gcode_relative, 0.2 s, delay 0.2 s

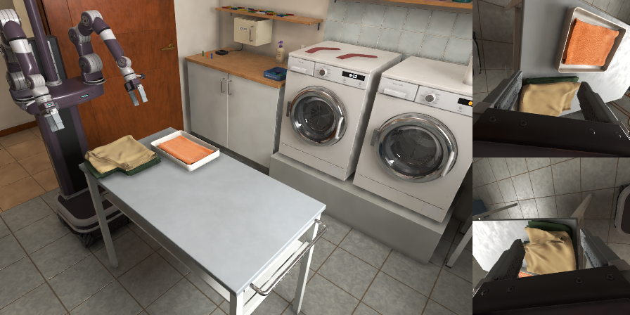R 418 -203 1023, 42 0 -91, -91 -1 -42, 93. L 435 248 1024, 46 0 -89, 89 1 46, 93. Base. Camera 1934 -671 1727, -55 64 -54, 75 66 2

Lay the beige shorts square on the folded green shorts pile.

M2
